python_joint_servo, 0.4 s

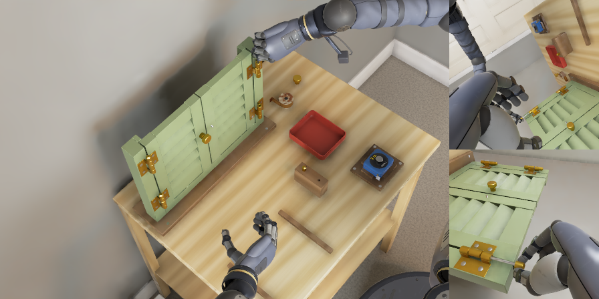R joints 101 49 -81 94 77 -47 -42, 684 -189 366, 79 -18 -58, 24 97 1, 0, tips 15 37 124, 16 57 125, 7 45 63, -10 43 56, -22 42 51. L joints 73 79 -63 109 145 -56 -149, 505 228 309, 77 -58 -29, 64 74 22, 55, tips 15 -11 124, 21 -82 125, 4 -82 125, -13 -83 121, -28 -84 109. Torso joints 636. Base. Camera 202 681 1481, 31 -44 -84, -87 -49 -7
right.servo_j([1.758, 0.856, -1.419, 1.648, 1.340, -0.813, -0.740])
right.gripper.move(0.000)
right.move_thumb(0.015, 0.037, 0.124)
right.move_index(0.016, 0.057, 0.125)
right.move_middle(0.007, 0.045, 0.063)
right.move_ring(-0.010, 0.043, 0.056)
right.move_little(-0.022, 0.042, 0.051)
left.servo_j([1.282, 1.379, -1.102, 1.909, 2.535, -0.969, -2.603])
left.gripper.move(0.055)
left.move_thumb(0.015, -0.011, 0.124)
left.move_index(0.021, -0.082, 0.125)
left.move_middle(0.004, -0.082, 0.125)
left.move_ring(-0.013, -0.083, 0.121)
left.move_little(-0.028, -0.084, 0.109)
torso.move(0.636)
base.move(0.000, 0.000, 0.000)

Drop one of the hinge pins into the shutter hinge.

right.servo_j([1.742, 0.862, -1.426, 1.657, 1.326, -0.796, -0.733])
right.gripper.move(0.001)
right.move_thumb(0.018, 0.063, 0.112)
right.move_index(0.021, 0.032, 0.113)
right.move_ring(-0.011, 0.043, 0.056)
left.servo_j([1.284, 1.377, -1.102, 1.909, 2.533, -0.969, -2.600])
left.move_index(0.021, -0.081, 0.125)
left.move_little(-0.028, -0.085, 0.109)
